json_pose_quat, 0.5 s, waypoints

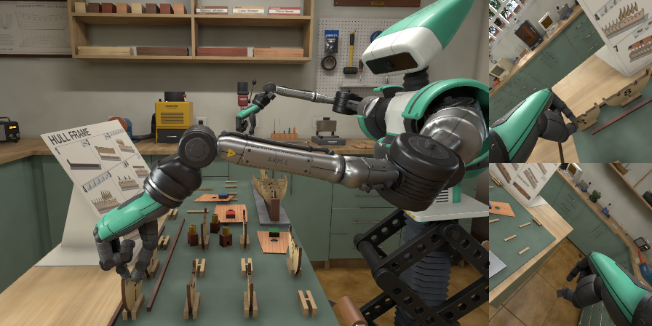R 547 -438 173, 0 0 -100, 96 28 0, 5, tips 15 33 124, 16 61 125, 6 43 74, -10 40 66, -22 39 60. L 645 531 77, 1 0 -100, -99 -12 -1, 0, tips 15 -38 124, 16 -53 125, 6 -44 69, -10 -40 61, -21 -39 55. Base. Camera 442 970 335, 8 -98 -19, -100 -8 1
{"right": {"position": [0.547, -0.438, 0.173], "rotation": [0.001, 0.599, 0.801, -0.001], "gripper": 0.005, "thumb": [0.015, 0.033, 0.124], "index": [0.016, 0.061, 0.125], "middle": [0.006, 0.043, 0.074], "ring": [-0.010, 0.040, 0.066], "little": [-0.022, 0.039, 0.060]}, "left": {"position": [0.645, 0.531, 0.077], "rotation": [0.004, -0.749, 0.662, -0.002], "gripper": 0.000, "thumb": [0.015, -0.038, 0.124], "index": [0.016, -0.053, 0.125], "middle": [0.006, -0.044, 0.069], "ring": [-0.010, -0.040, 0.061], "little": [-0.021, -0.039, 0.055]}, "base": [0.000, 0.000, 0.000]}

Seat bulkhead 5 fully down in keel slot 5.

{"right": {"thumb": [0.015, 0.032, 0.124], "index": [0.015, 0.061, 0.125], "middle": [0.006, 0.044, 0.074], "little": [-0.021, 0.039, 0.060]}, "left": {"position": [0.621, 0.462, 0.123], "rotation": [0.004, -0.685, 0.728, -0.007], "thumb": [0.016, -0.049, 0.120], "index": [0.018, -0.041, 0.121], "middle": [0.006, -0.044, 0.065], "ring": [-0.010, -0.041, 0.058], "little": [-0.021, -0.041, 0.052]}}
